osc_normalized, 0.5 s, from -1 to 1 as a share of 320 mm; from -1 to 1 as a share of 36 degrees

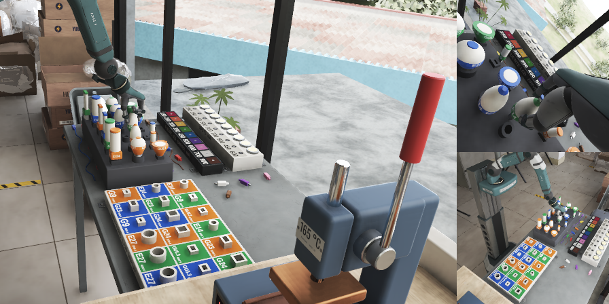R 596 191 160, 0 0 -100, 95 31 0, 16, tips 15 24 124, 15 68 125, 6 44 72. Base. Camera 188 -1330 787, 42 80 -42, 90 -43 10

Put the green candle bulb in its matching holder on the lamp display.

[0.000, -0.007, 0.153, 0.000, 0.000, 0.000, 0.97, 0.001, 0.004, -0.001, 0.003, -0.003, -0.001, 0.000, 0.001, -0.013, 0.000, 0.000, 0.000]
